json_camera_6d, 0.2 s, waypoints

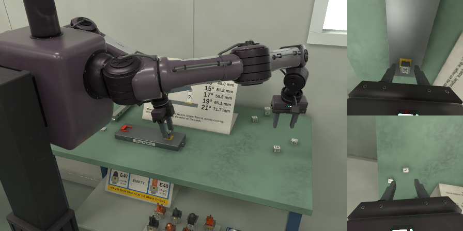R 405 32 1131, 4 74 67, -100 -2 9, 50. L -23 66 1265, 22 88 42, 35 -48 81, 50. Camera 744, -3 -87 -50
{"right": {"position": [0.405, 0.032, 1.131], "rotation": [-0.076, 0.670, -0.739, -0.996, -0.018, 0.087], "gripper": 0.050}, "left": {"position": [-0.023, 0.066, 1.265], "rotation": [-0.910, 0.033, 0.414, 0.350, -0.476, 0.807], "gripper": 0.050}}

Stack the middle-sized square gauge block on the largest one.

{"right": {"position": [0.405, 0.050, 1.144], "rotation": [-0.076, 0.670, -0.739, -0.996, -0.018, 0.087], "gripper": 0.050}, "left": {"position": [-0.037, 0.050, 1.260], "rotation": [-0.910, 0.032, 0.413, 0.350, -0.476, 0.807], "gripper": 0.050}}
